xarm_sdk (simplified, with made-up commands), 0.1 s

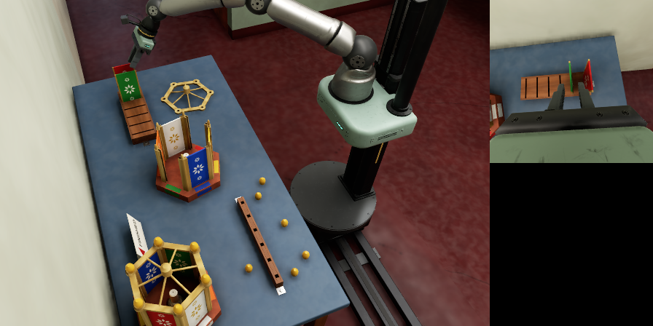R 760 -376 200, 56 2 -83, 0 -100 -3, 26. Camera 852 1023 1202, -23 -60 -76, -93 36 0
arm.set_servo_cartesian([760.0, -375.6, 200.4, -178.1, -34.0, -1.0])
arm.set_gripper_position(203)

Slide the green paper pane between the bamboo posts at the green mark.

arm.set_servo_cartesian([764.5, -375.2, 194.4, -178.2, -34.0, -0.9])
